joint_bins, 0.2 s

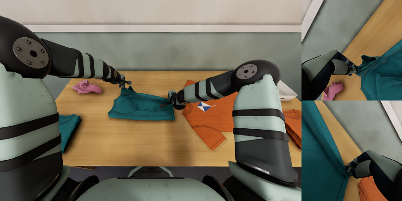R joints 120 14 31 109 30 40 -5, 576 -133 26, 28 0 -96, 96 0 28, 0, tips 11 35 103, 18 38 104, 3 41 106, -11 38 102. L joints 145 -1 5 103 4 -3 2, 586 171 140, 3 0 -100, -100 1 -3, 0, tips 9 -34 106, 15 -41 105, 2 -44 107, -11 -38 102. Torso joints 658. Base. Head 0 52. Camera 130 0 584, 61 0 -79, 0 -100 0

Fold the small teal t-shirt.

128 128 128 128 128 128 128 0 128 128 128 128 128 128 128 128 128 128 128 128 135 128 129 150 129 146 130 0 128 128 128 128 128 128 128 128 128 128 128 128 128 128 128 128 128 128
